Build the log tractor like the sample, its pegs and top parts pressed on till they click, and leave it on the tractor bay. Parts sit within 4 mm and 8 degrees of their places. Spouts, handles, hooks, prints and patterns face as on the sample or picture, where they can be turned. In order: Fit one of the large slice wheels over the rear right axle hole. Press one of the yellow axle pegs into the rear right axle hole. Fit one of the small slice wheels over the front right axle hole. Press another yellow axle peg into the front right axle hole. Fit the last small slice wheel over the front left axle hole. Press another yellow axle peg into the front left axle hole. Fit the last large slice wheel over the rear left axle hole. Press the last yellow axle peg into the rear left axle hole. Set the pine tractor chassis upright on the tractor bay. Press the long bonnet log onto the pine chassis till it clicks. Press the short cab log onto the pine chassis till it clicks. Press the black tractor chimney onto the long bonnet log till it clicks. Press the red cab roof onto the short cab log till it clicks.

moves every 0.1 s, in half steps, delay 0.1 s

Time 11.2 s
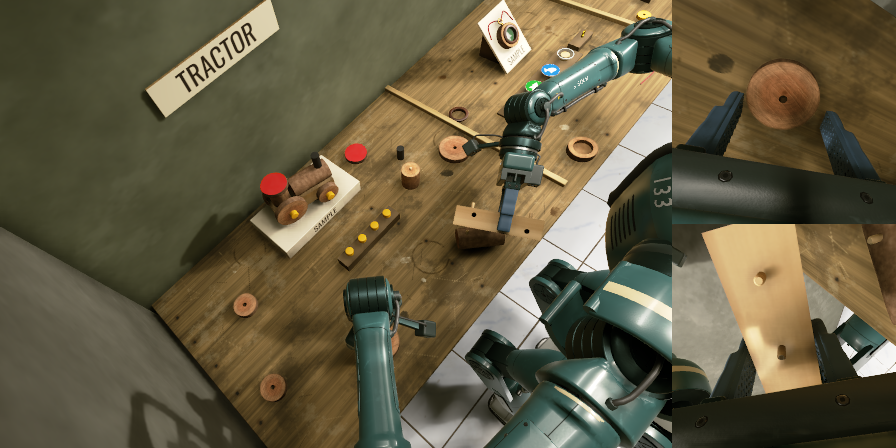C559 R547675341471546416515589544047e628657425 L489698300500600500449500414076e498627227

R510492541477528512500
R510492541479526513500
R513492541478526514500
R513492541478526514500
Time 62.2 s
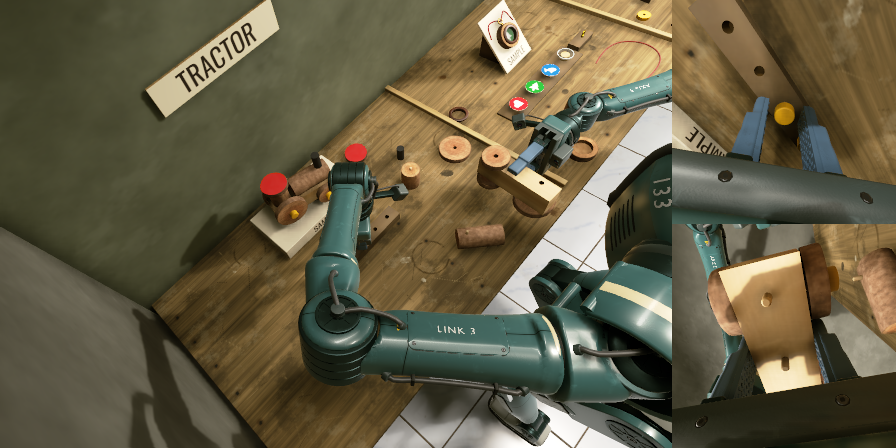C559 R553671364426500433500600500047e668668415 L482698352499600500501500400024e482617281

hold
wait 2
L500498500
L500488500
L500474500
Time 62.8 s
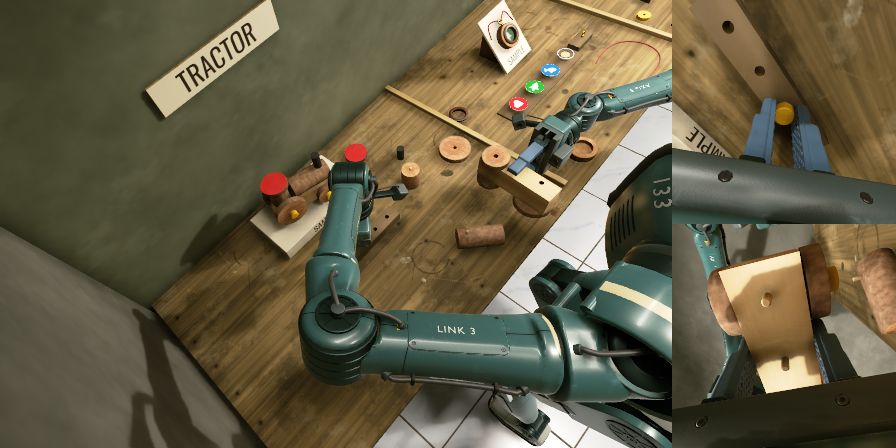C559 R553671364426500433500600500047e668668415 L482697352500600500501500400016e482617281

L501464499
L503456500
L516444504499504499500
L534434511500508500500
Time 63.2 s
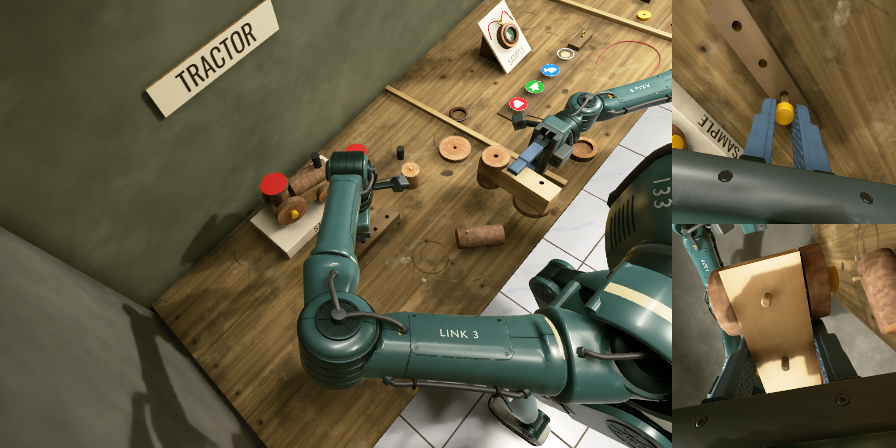C559 R553671364426500433500600500047e668668415 L483689352500600500501500400016e482615279

L557436519500514500500
L572442526500518500500
L579444527499520499500e512464537
L581446526499520499500e513462535
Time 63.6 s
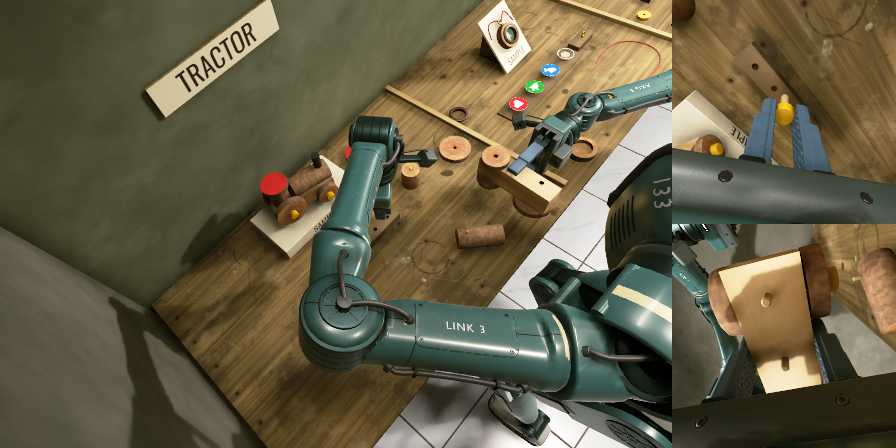C559 R553671364426500433500600500047e668668415 L496675356499600500489500401016e483609282

L581446526501520499500e516464538
L578448526500520500500e517470542
L579446527500520500500e520470545
L581446526499520499500e525468546
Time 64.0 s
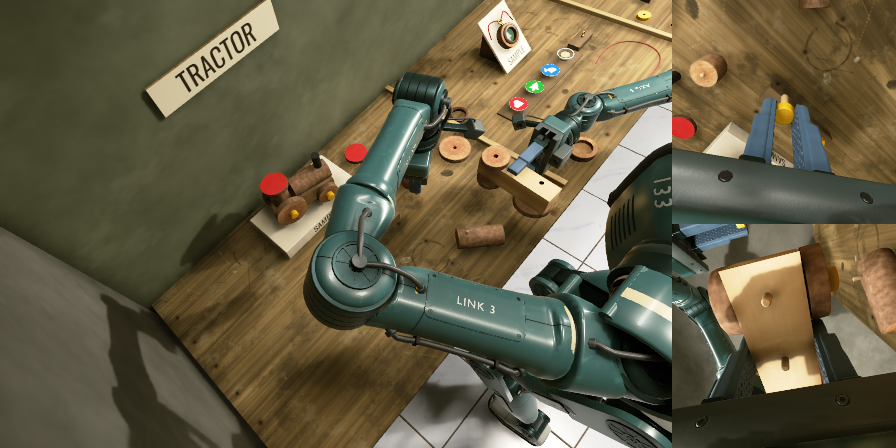C559 R553671364426500433500600500047e668668415 L513663362499600500474500403016e487601291

L581446526499520499500e527470549
L581452526501520499500e530470549
L587464526501520499500e535474553
L589476526500520500500e537480556
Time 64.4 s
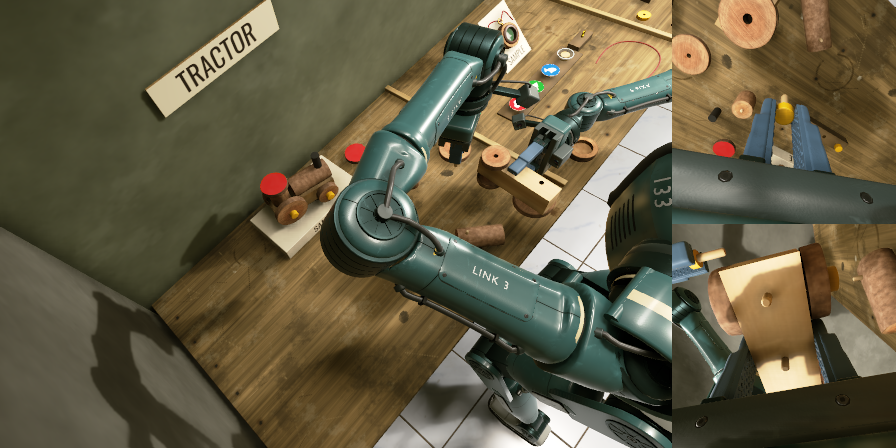C559 R553671364426500433500600500047e668668415 L531652368500600500459500409016e493594302

L579490522500516500500e534486551
L562498516501512499500
L534500508501508499500
hold
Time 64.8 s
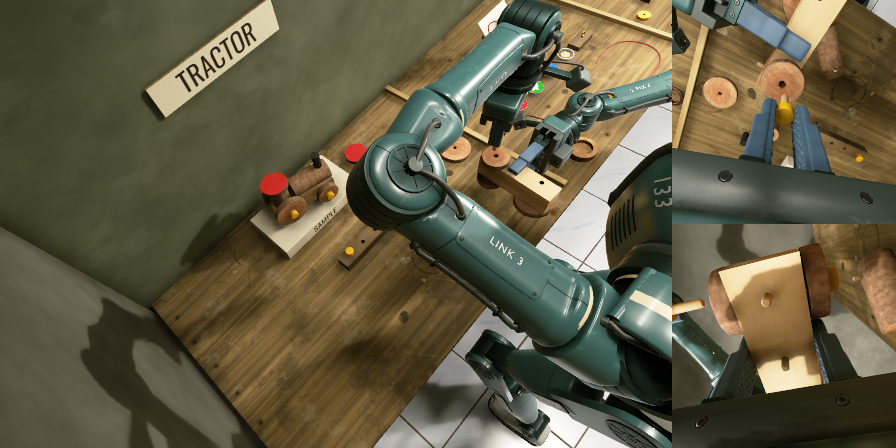C559 R553671364426500433500600500047e668668415 L547650372500600500449500414016e500590313

hold
hold
hold
L501514499
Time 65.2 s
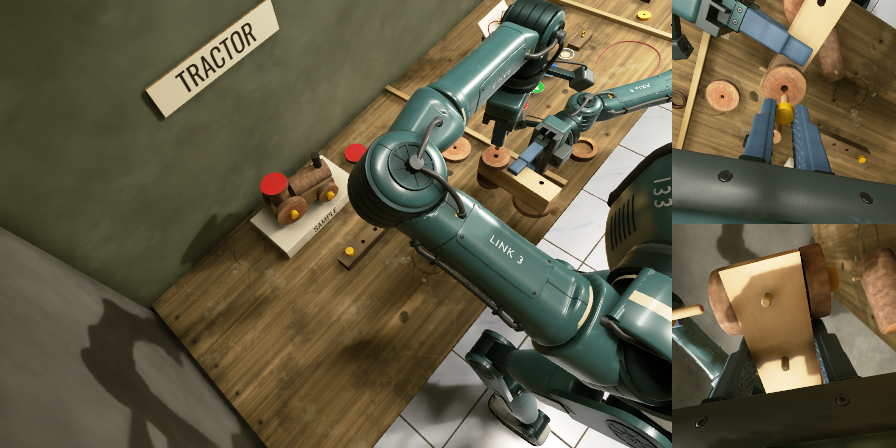C559 R553671364426500433500600500047e668668415 L547650372500600500449500414016e501590314

L504528499
L503528500
L499520501
L499516501
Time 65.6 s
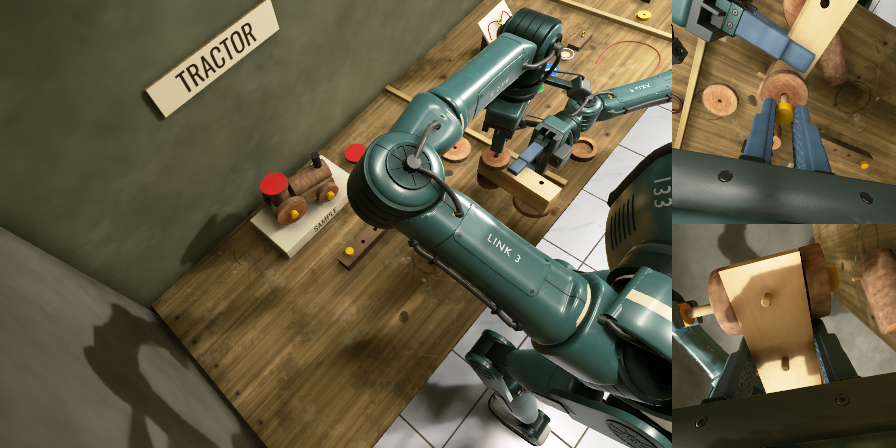C559 R553671364426500433500600500047e668668415 L548655372500600500449500414016e500592315

L501514499
L500514500
L497516500
L499526501
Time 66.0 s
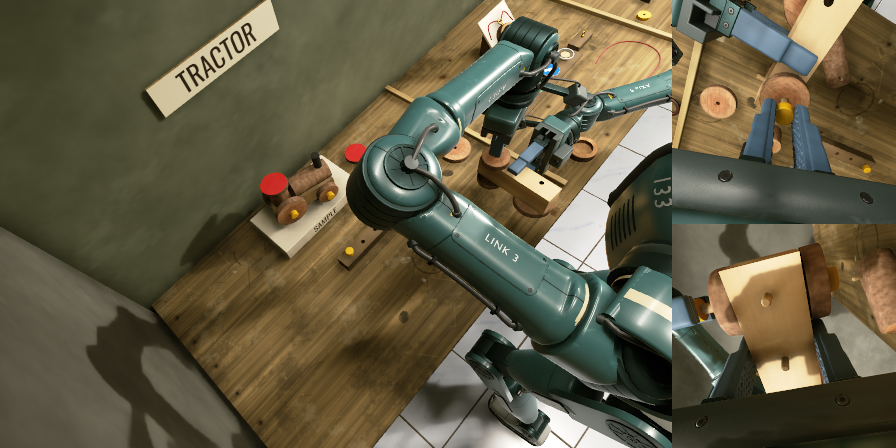C559 R553671364426500433500600500047e668668415 L547658372500600500449500414016e500594315

L500534500
L501524499
hold
hold
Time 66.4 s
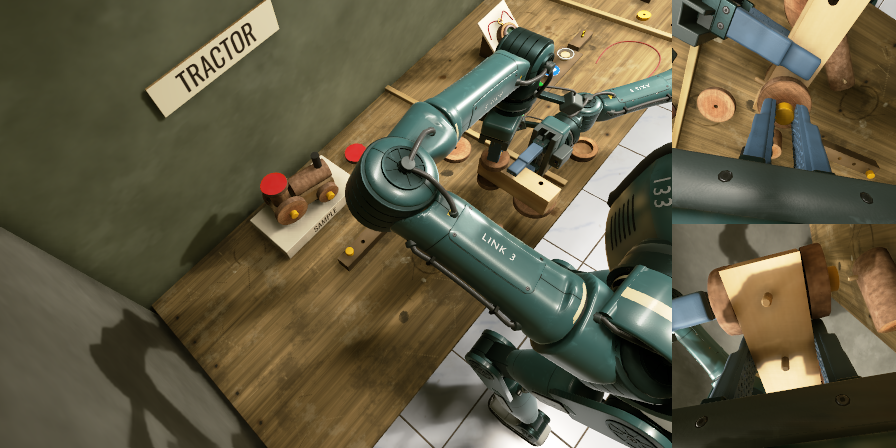C559 R553672364426501433502600500047e668668415 L547662372500600501449500414016e499596316

hold
L501514499
L501520499
L500520500
hold
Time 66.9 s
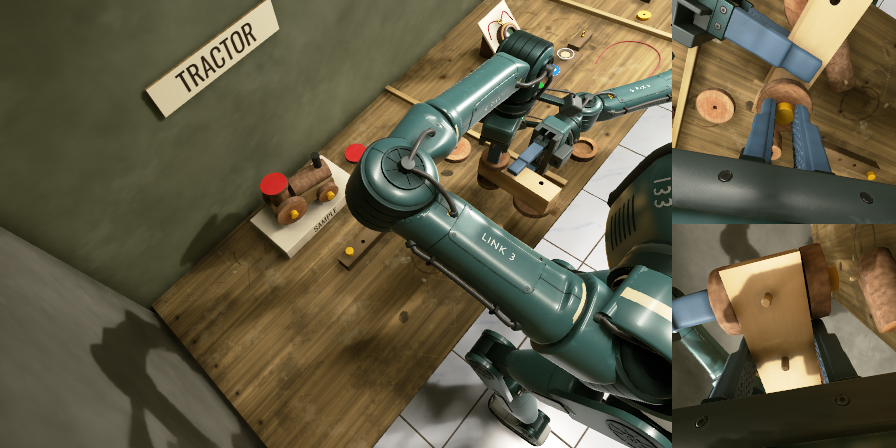C559 R553672364426501433501600500047e668668415 L547663372500600501449500414016e499596316

L500504497
L500496497
L500496497
hold
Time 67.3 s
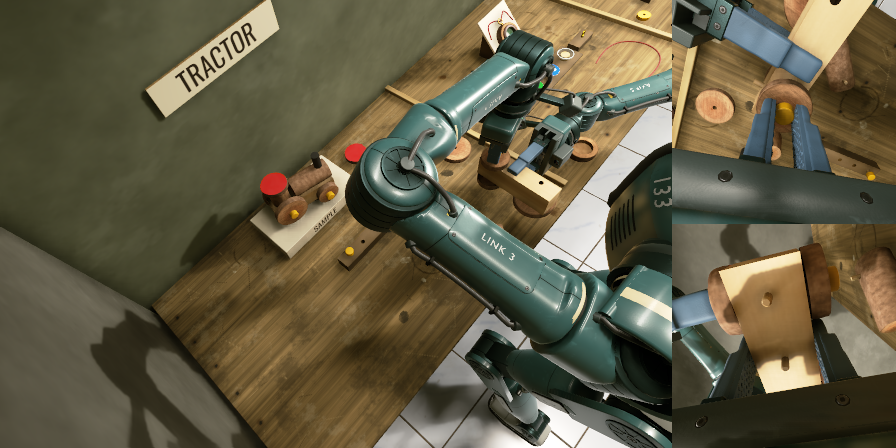C559 R553671364426501433501600500047e668668415 L547663372500600500449500414016e499596316

L500502500
hold
L500502500500500500540
L500502500500500500540
L500504500500500500540
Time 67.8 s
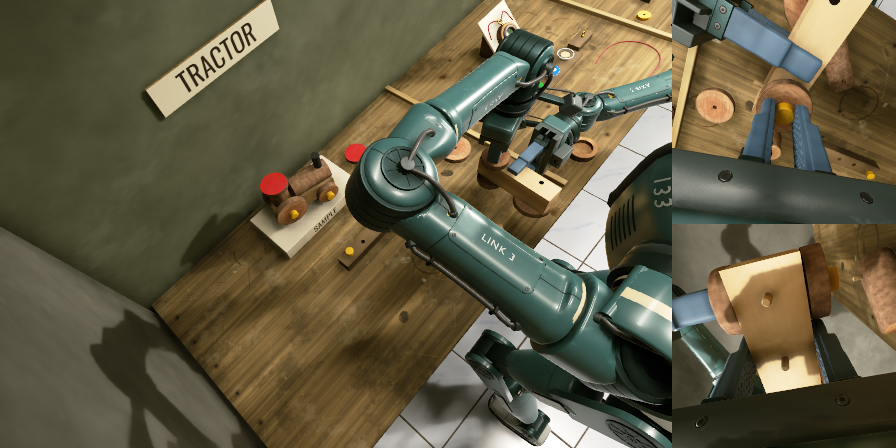C559 R553671364426500433500600500047e668668415 L547662372500600500449500414021e499596316

L500502500500500500540e503494500
L501498499500500500540
L501488499500500500540
L497476503500498500536
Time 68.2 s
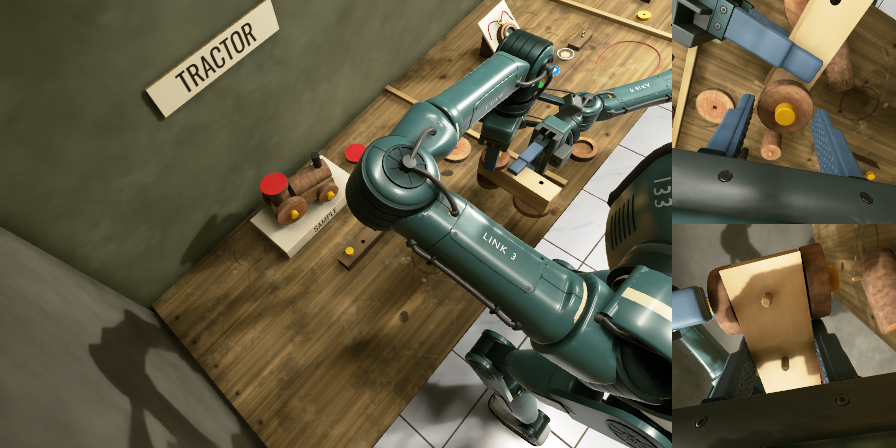C559 R553671364426500433500600501047e668668415 L548662372500600500449500414057e499595316

L487466521500490500500
L481464543500480500500
L472480560500472500500
L467500568500468500500
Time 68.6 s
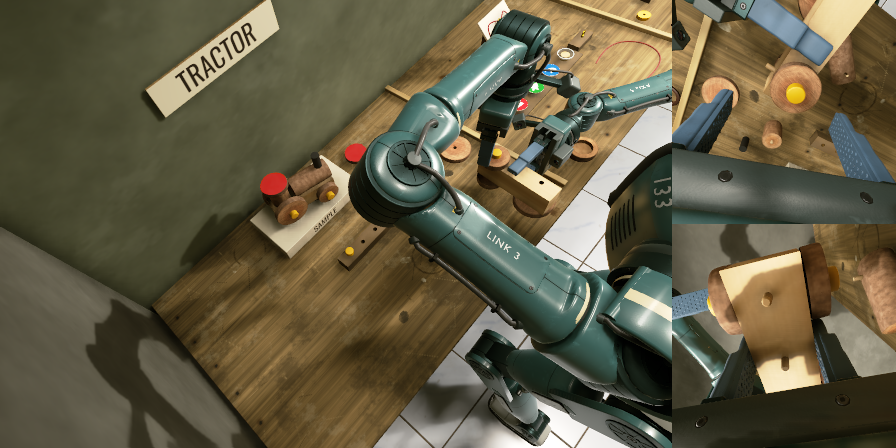C559 R553671364426500433500600500047e668668415 L545656377500600500456500410093e501593317

L464510574500466500500
L465514572500464500500
L472522565500464500500
L478530557501466501500e529516536
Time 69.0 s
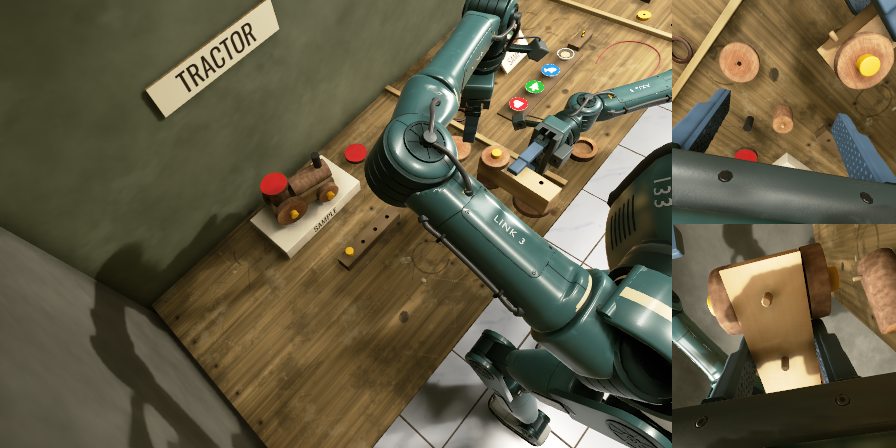C559 R553671364426500433500600500047e668668415 L538657392500600500480500402093e506597325

L485540550501466501500
L491546544501464501500
L498558534500464500500
L505566527501466499500
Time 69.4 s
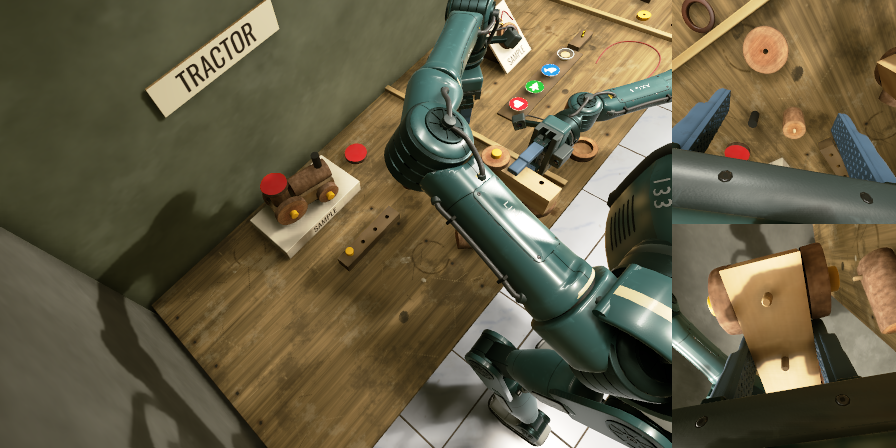C559 R553671364426500433500600500047e668668415 L534665404500600499507499400093e512602333

L507572521503466500500
L510578518501466501500
L514582517500466500500
L513578515500466500500
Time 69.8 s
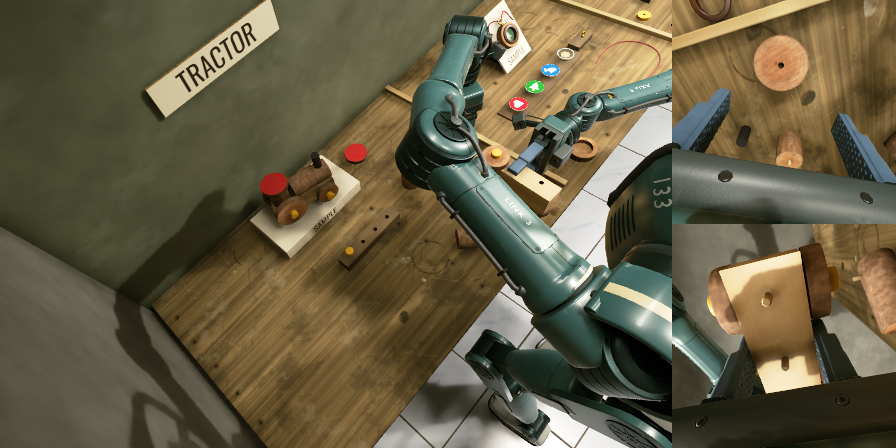C559 R553671364426500433500600500047e668668415 L535681409500600500533500406093e515611339

L510568513501470501500
L510554510501478501500
L506530506501488499500
hold
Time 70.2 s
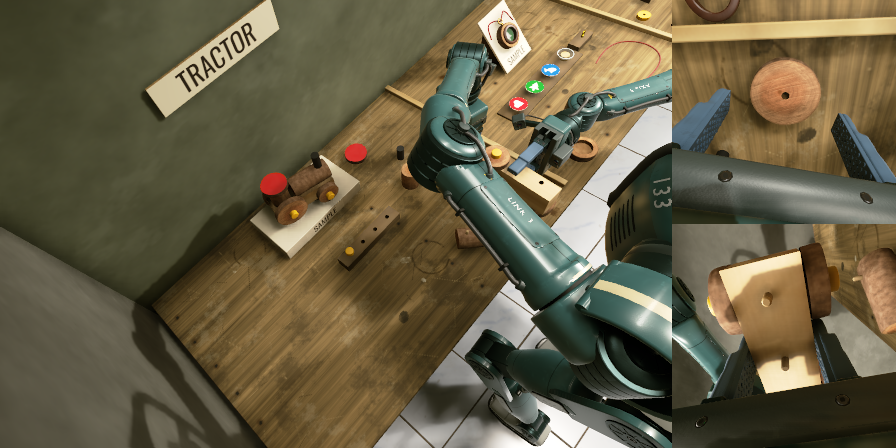C559 R553671364426500433500600500047e668668415 L538696412500600500553500415093e519620343

hold
L500498500500500500500
hold
L500504500
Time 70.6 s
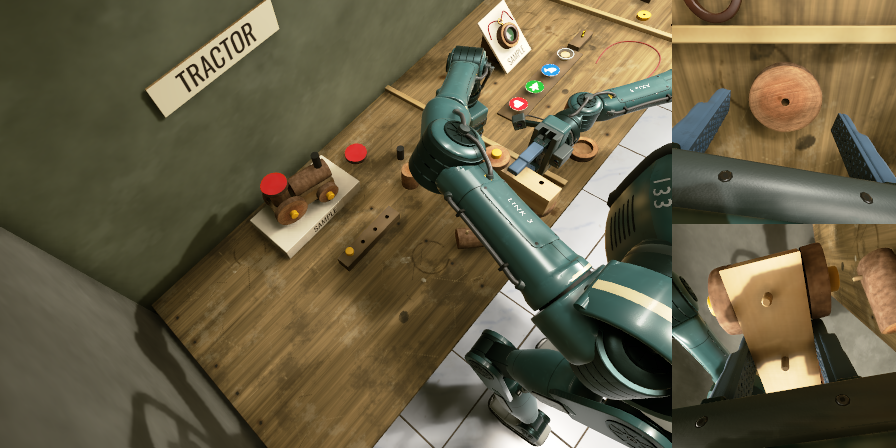C559 R553671364426500433500600500047e668668415 L538697412500600500555500416093e519620343

L500520497
L500536494
L499538496500500503500
L499530499
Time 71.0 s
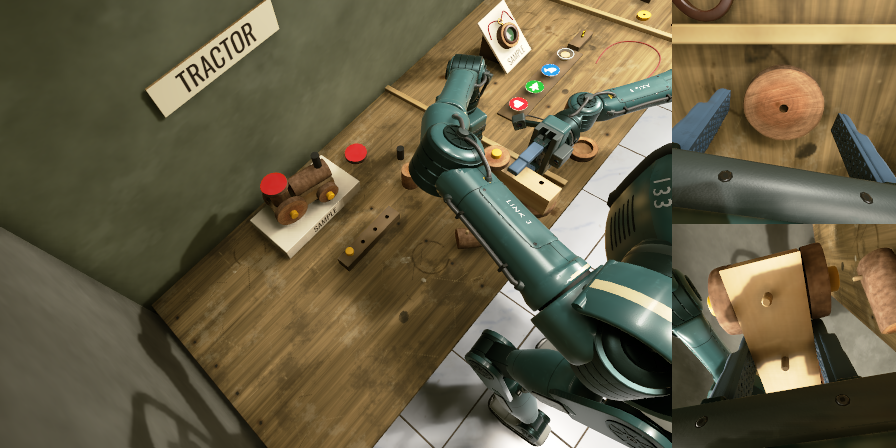C559 R553671364426500433500600500047e668668415 L538703411500600500555500416093e519623343

L500516500500500500500
L500506500
hold
hold
L500500500500500500460
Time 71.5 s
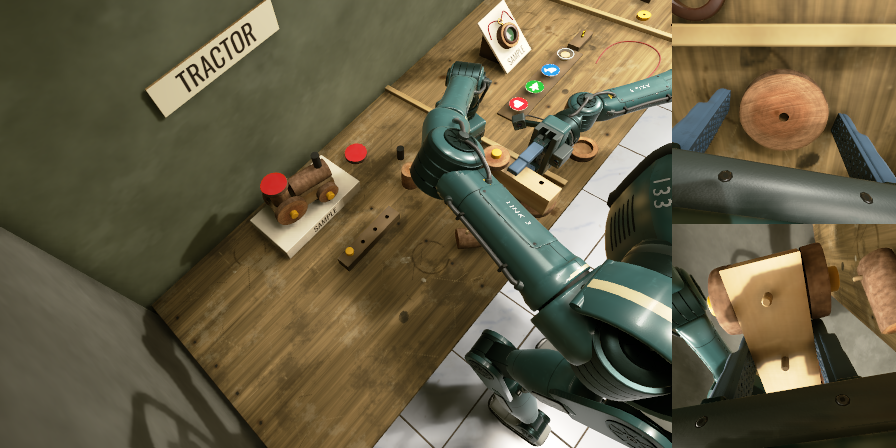C559 R553671364426500433500600500047e668668415 L538706411500600500555500416093e520625343

L500500500500500500460
L500498500500500500460
L500498500500500500460
L500500500500500500460
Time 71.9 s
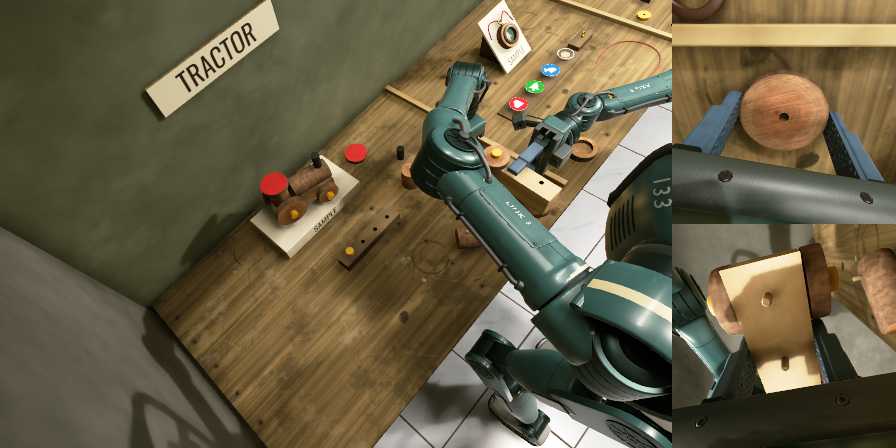C559 R553671364426500433500600500047e668668415 L538706411500600500555500416074e520625343

L500500500500500500490
L500498500500500500490
L500486500500500500490
L500470500
L500440494500506500500e491454492
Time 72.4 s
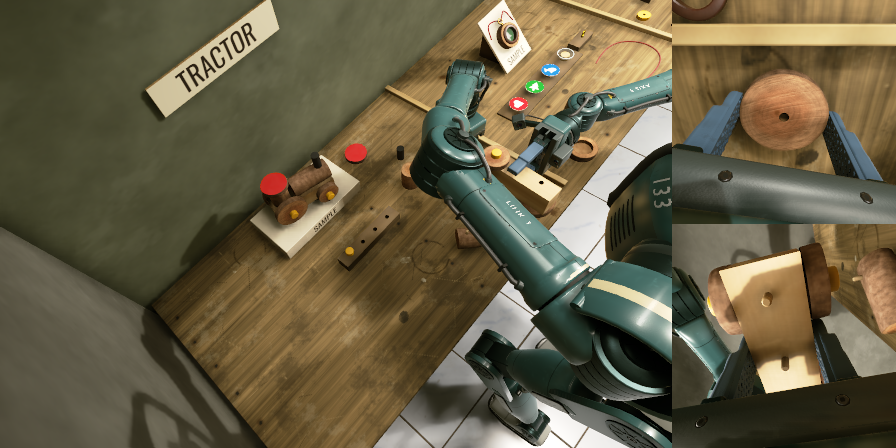C559 R553671364426500433500600500047e668668415 L538704411500600500555500416074e519624343

L503416489500516500500
L503402480500526500500
L504400473500532500500
L505398472500534500500
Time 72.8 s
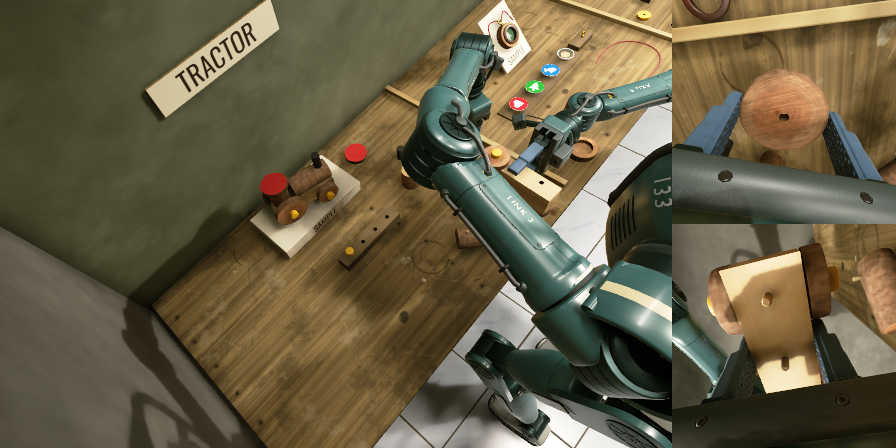C559 R553671364426500433500600500047e668668415 L538685408499600501542501409074e516613340

L505398472499536499500
L505398472497536500500
L505402469497536500500
L510412465500536500500
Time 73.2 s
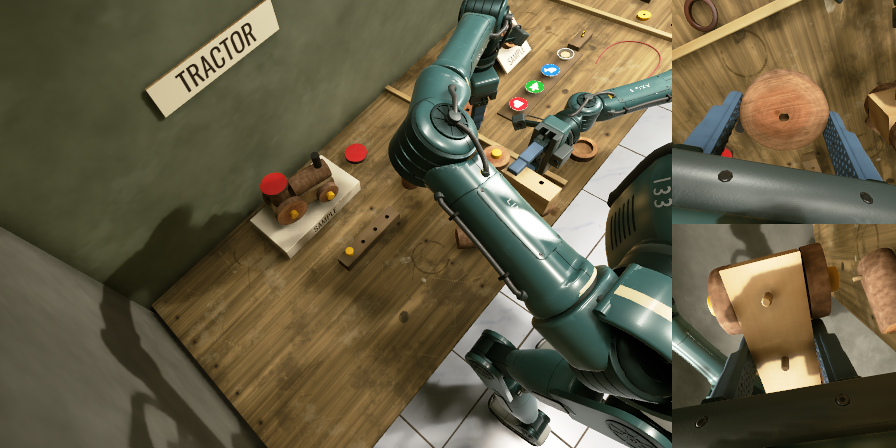C559 R553671364426500433500600500047e668668415 L539663402500600500516500401074e512601333

L512424459500536500500
L519444449500536500500
L526468442499536499500e483472463
L532492430497536500500
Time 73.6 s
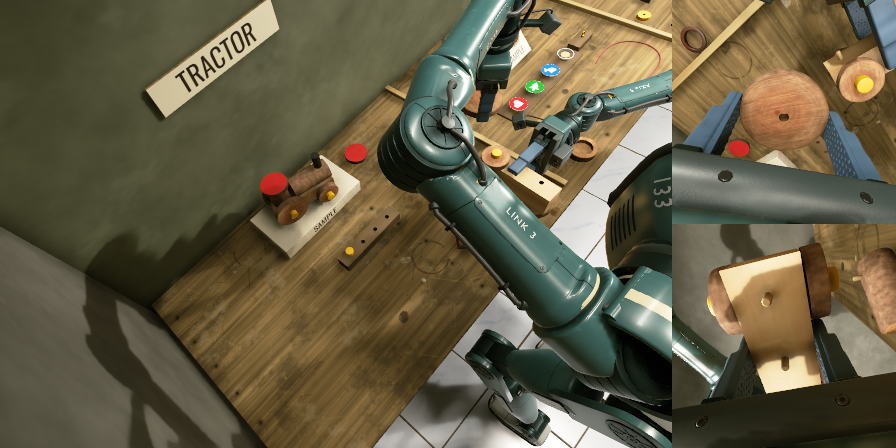C559 R553671364426500433500600500047e668668415 L543649392500600501488501401074e509593326

L539510420499536501500
L543526416500536500500
L543532416499534499500
L539532426499530499500
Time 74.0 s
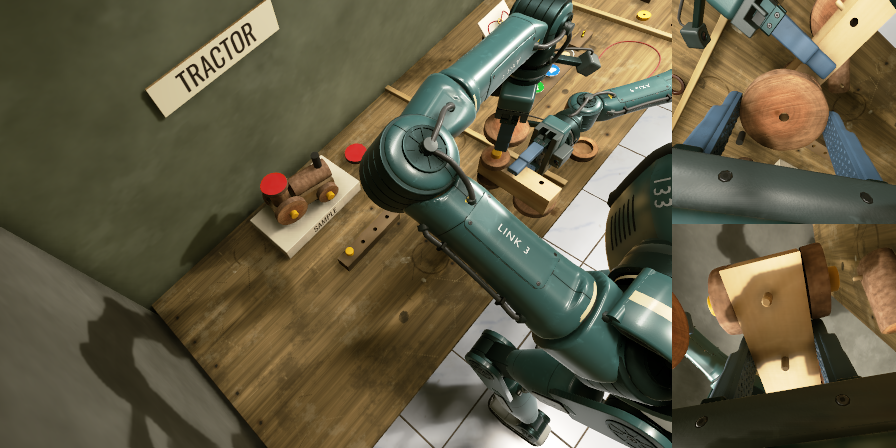C559 R553671364426500433500600500047e668668415 L551652374499600501462500408074e504590318

L532528439499524499500
L518516467499512499500
L506504489
hold
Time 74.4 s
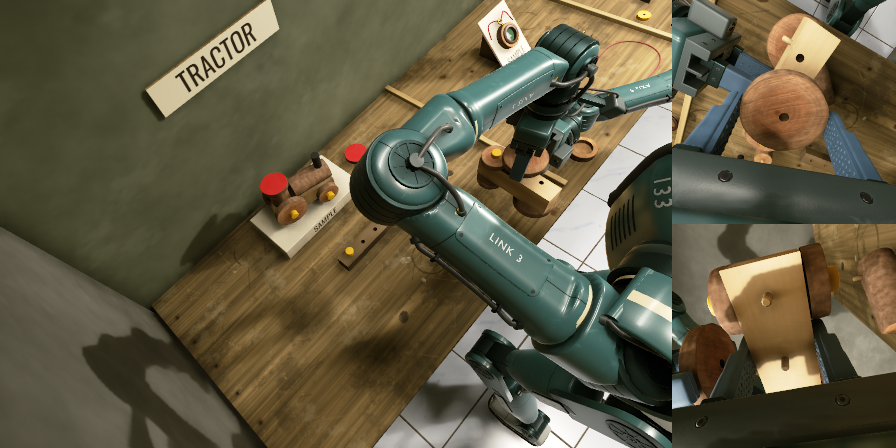C559 R553671364426500433500600500047e668668415 L557656364500600500449500414074e501591315

L500500500
L503500500
L517502489e507488501
L531504474
L532506473
